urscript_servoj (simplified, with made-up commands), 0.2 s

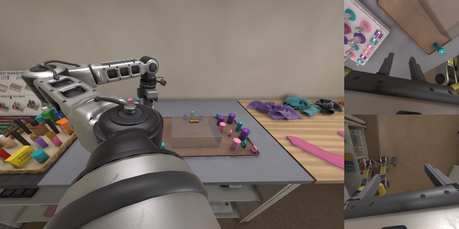R joints 17 136 2 96 138 -104 6, 281 -413 1223, 0 0 -100, 0 -100 0, 110. L joints 83 132 -82 113 94 -99 -7, 104 564 961, -15 -2 -99, 21 -98 -1, 40. Torso joints 383. Base. Head 71 36. Camera 68 83 1273, 26 77 -58, 95 -32 0
right: servoj([0.3029, 2.3814, 0.0288, 1.6834, 2.4100, -1.8102, 0.1005])
right: rq_move(0)
left: servoj([1.4445, 2.2962, -1.4307, 1.9690, 1.6340, -1.7311, -0.1140])
left: rq_move(163)
set_torso([0.383])
set_base([0.000, 0.000, 0.0000])
set_head([1.2432, 0.6210])

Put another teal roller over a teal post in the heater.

right: servoj([0.3037, 2.3795, 0.0269, 1.6865, 2.4087, -1.8075, 0.1015])
left: servoj([1.4281, 2.2808, -1.4381, 2.1532, 1.6724, -1.7294, 0.0865])
set_torso([0.384])
set_base([0.000, 0.000, -0.0004])
